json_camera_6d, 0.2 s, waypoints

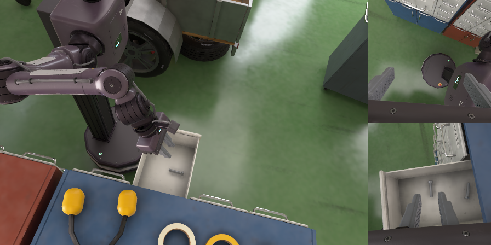R -48 80 791, 37 55 75, -27 84 -47, 26. L -79 -412 796, -13 72 68, -99 -3 -16, 110. Camera 2080, 9 -47 -88
{"right": {"position": [-0.048, 0.080, 0.791], "rotation": [0.888, 0.029, -0.458, -0.272, 0.838, -0.474], "gripper": 0.026}, "left": {"position": [-0.079, -0.412, 0.796], "rotation": [0.101, 0.690, -0.717, -0.986, -0.026, -0.163], "gripper": 0.110}}

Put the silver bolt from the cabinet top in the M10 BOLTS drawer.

{"right": {"position": [-0.048, 0.079, 0.790], "rotation": [0.888, 0.028, -0.459, -0.272, 0.837, -0.475], "gripper": 0.026}, "left": {"position": [-0.079, -0.413, 0.796], "rotation": [0.101, 0.689, -0.718, -0.986, -0.026, -0.163], "gripper": 0.110}}
